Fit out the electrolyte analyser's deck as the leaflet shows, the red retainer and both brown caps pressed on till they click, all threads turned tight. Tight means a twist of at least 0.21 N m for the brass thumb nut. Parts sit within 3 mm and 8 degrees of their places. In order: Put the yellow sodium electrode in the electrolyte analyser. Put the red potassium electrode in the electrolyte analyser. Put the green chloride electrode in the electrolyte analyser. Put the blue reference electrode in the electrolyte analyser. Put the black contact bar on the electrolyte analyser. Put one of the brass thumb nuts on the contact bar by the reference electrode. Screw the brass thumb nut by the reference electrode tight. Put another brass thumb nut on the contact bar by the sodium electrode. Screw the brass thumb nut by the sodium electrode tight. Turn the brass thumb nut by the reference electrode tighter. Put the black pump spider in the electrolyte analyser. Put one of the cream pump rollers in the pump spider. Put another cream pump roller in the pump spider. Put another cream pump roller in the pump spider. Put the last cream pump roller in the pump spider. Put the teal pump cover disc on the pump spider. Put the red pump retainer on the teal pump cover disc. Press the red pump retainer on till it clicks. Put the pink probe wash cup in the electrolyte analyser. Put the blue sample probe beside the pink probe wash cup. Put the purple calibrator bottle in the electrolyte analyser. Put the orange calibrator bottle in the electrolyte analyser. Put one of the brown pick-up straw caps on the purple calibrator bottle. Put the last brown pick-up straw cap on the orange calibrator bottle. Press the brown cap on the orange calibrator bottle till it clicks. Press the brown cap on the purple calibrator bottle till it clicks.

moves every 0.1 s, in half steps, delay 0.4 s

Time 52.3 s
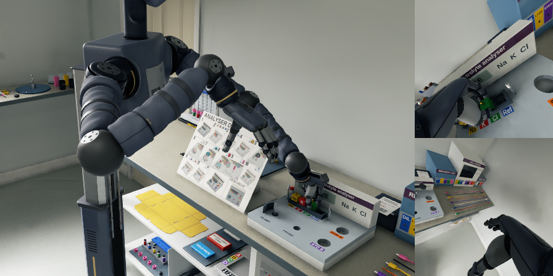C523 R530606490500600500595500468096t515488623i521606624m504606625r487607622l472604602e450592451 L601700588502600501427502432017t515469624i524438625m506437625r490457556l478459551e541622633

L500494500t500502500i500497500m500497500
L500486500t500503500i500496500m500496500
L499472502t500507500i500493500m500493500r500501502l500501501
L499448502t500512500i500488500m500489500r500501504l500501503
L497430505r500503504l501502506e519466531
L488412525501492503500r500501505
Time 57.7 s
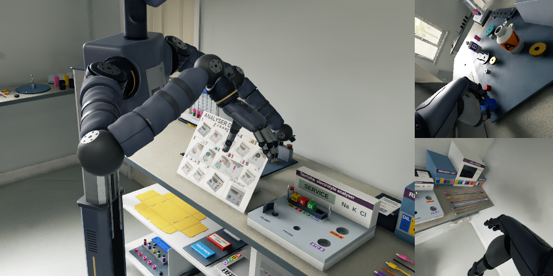C523 R530606490500600500595500468096t515488623i521606624m504606625r487607622l472604602e450592451 L559711678478595480568500426017t515470624i524438625m506438625r490460561l479460555e530611686

L573438443500550500500
L571444447501552498500e537476458
L567448450503552499500r499499499l500499499
L565448451501552498500
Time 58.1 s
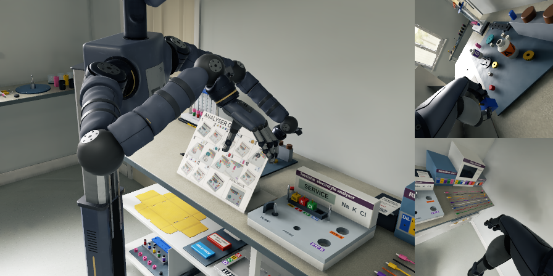C523 R530606490500600500595500468096t515488623i521606624m504606625r487607622l472604602e450592451 L563700675477596482561500421017t515470624i524438625m506438625r490459558l479460553e532606686

L565448451500552500500
L567448450500552500500
L565450451501548498500
L560454455501540498500
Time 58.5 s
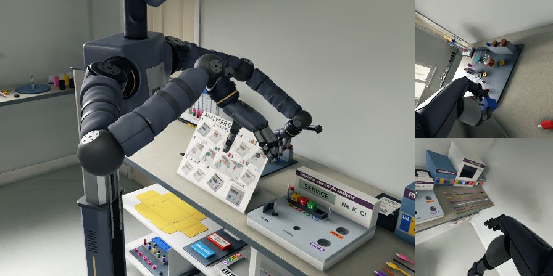C523 R530606490500600500595500468096t515488623i521606624m504606625r487607622l472604602e450591451 L580686663472596494524501403017t515470624i524438625m506438625r490459557l478459551e540601677

L548460463501530498500e520476465
L537470473501520498500
L519484487500510500500
L506496496
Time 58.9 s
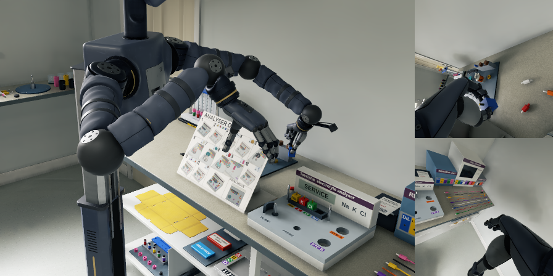C523 R530606490500600500595500468096t515488623i521606624m504606625r487607622l472604602e450591451 L594675653472596505486501401017t515470624i524438625m506438625r490458556l478458551e545596669

hold
hold
B500500499
B500500490
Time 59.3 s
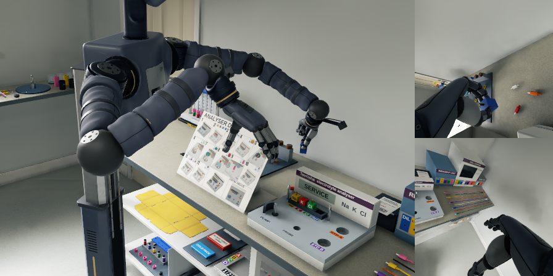C523 R530606490500600500595500468096t515488623i521606624m504606625r487607622l472604602e450591451 L602668647473596510470502405017t515470624i524438625m506438625r490458556l478458551e548593663

B500500473
R497500497 L500498496 B500500454
B500500442
L497496490501502498500 B500500439
L497498495 B500500443
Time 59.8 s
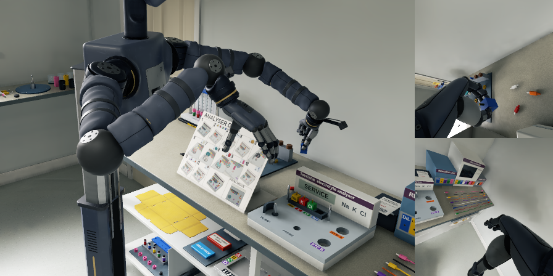C523 R530606489500600500594500467096t515488623i521606624m504606625r487607622l472604602e449591451 L603668646473596510470501405017t515470624i524438625m506438625r490458556l478458551e548593662

B500500454
B500500471
L502502509 B500500489
R505498505 L503502509
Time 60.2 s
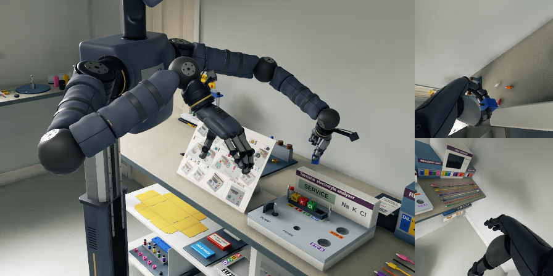C523 R513606476500600500588500453096t515488623i521606624m504606625r487607622l472604602e427591450 L609668618475596514455501411017t515470624i524438625m506438625r490458556l478458551e558593644

hold
L500500500500498500500
hold
L498498498500500500500
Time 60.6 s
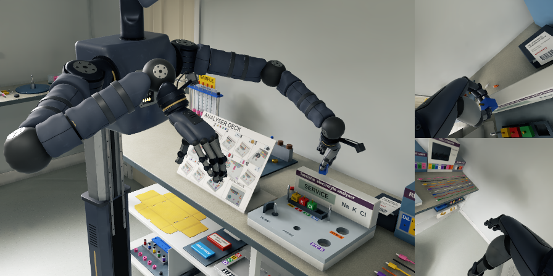C523 R501606469500600500583500444096t515488623i521606624m504606625r487607622l472604602e414591452 L611668601477596517446502416017t515470624i524438625m506438625r490458556l478458551e563593632

hold
hold
L497496483500506500500
L493498462500512500500
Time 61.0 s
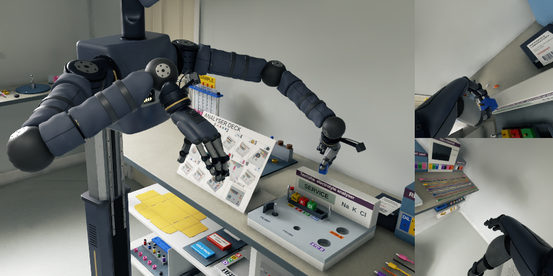C523 R502606469500600500583500445096t515488623i521606624m504606625r487607622l472604602e414591451 L612668603477596516447502415017t515470624i524438625m506438625r490458556l478458551e563593633

L488520441500522500500
L486550430500528500500t501479493r500499500
L485578428500530500500
L487594435500526498500
